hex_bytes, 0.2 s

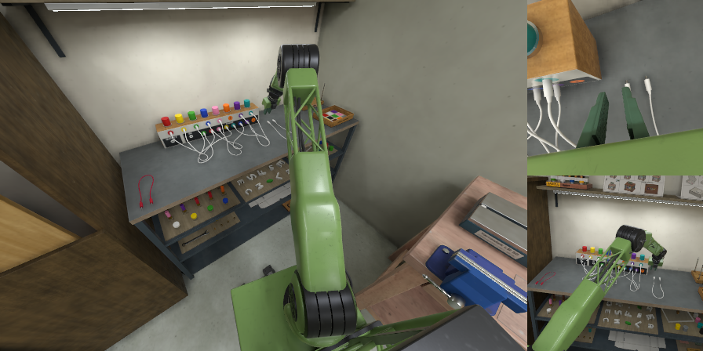R 20 562 1183, -26 88 40, 84 0 54, 24. Base. Camera 647, 0 71 71, 100 0 0

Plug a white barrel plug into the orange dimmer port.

79FA129308087EA7D4C5A800800800
